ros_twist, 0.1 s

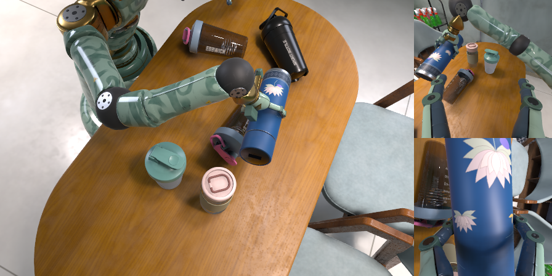R 594 -186 202, 44 26 -86, 85 18 49, 57, tips 0 -34 96, 0 34 97. L 375 -48 310, 33 -87 -37, -93 -36 -1, 83, tips 0 50 96, 0 -49 97. Camera 597 -544 794, -14 39 -91, 90 44 4

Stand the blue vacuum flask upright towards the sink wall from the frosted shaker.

right_twist: {linear: {x: -0.117, y: -0.079, z: 0.061}, angular: {x: -0.30, y: -0.30, z: 0.59}}
right_gripper: {position: 0.042}
right_thumb: {thumb_x: 0.000, thumb_y: 0.000, thumb_z: 0.000}
right_index: {index_x: 0.000, index_y: 0.000, index_z: 0.000}
left_twist: {linear: {x: 0.000, y: -0.004, z: 0.000}, angular: {x: 0.00, y: 0.00, z: 0.00}}
left_gripper: {position: 0.083}
left_thumb: {thumb_x: 0.000, thumb_y: 0.000, thumb_z: 0.000}
left_index: {index_x: 0.000, index_y: 0.000, index_z: 0.000}
